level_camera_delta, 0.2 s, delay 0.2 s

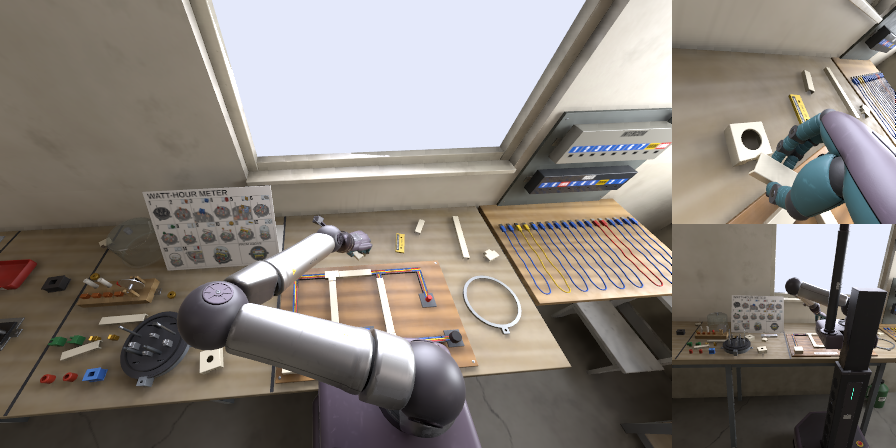R 73 741 481, 5 100 4, 79 -7 61, 18, tips 15 28 124, 23 61 125, 5 62 125, -10 41 57, -21 41 52. Base. Head -4 51. Camera 1674, 0 77 63, 100 0 0

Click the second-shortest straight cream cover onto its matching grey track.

R621500449503534494485t502522493i498489496m500490496r500500500l500500500
